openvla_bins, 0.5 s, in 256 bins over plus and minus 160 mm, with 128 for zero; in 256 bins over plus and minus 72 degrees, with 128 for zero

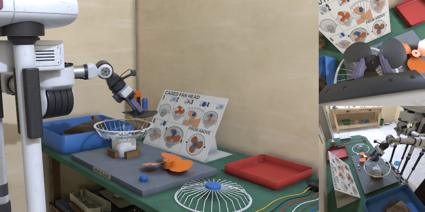R -94 10 1665, 57 70 43, 48 15 -87, 41. Base. Camera 530, 0 -99 -17

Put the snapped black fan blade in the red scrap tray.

214 131 98 128 128 127 72 128 128 128
